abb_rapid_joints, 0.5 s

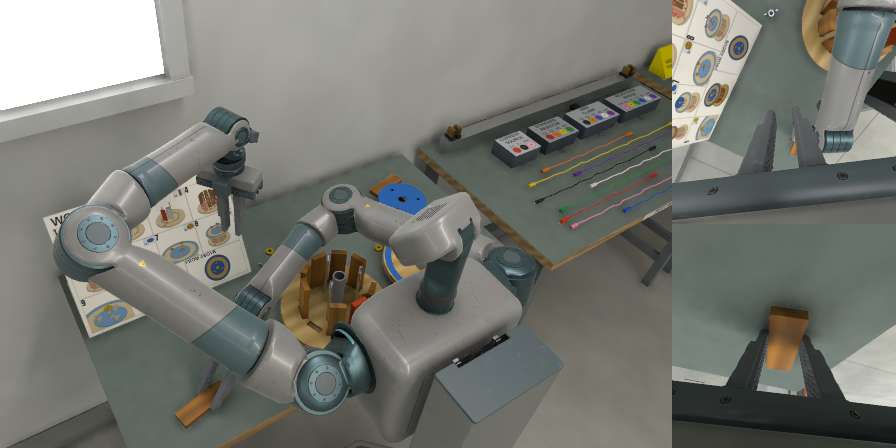R joints 82 -15 -103 99 -108 50 16, 324 351 868, -13 51 -85, -97 -24 0, 41. L joints 133 40 -106 112 124 -91 16, 491 195 1205, 0 0 -100, -78 -63 0, 22. Torso joints 699. Base. Camera -363 559 2115, 57 -43 -69, -54 -84 8
T_ROB_R: MoveAbsJ [81.6,-15.3,-102.9,99.0,-108.4,49.8,16.0], vmax, fine, tool0;
T_ROB_R: g_MoveTo 41.0;
T_ROB_L: MoveAbsJ [132.6,40.3,-105.7,111.9,124.0,-90.8,16.0], vmax, fine, tool0;
T_ROB_L: g_MoveTo 21.5;
Set_torso [699.1];
Set_base [0.0,0.0,0.0];

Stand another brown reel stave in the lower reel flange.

T_ROB_R: MoveAbsJ [91.9,-13.6,-100.6,106.1,-103.8,54.4,8.6], vmax, fine, tool0;
T_ROB_R: g_MoveTo 29.0;
T_ROB_L: MoveAbsJ [131.9,40.0,-105.3,111.7,124.8,-90.6,15.2], vmax, fine, tool0;
Set_torso [698.2];
Set_base [-0.1,0.0,0.0];
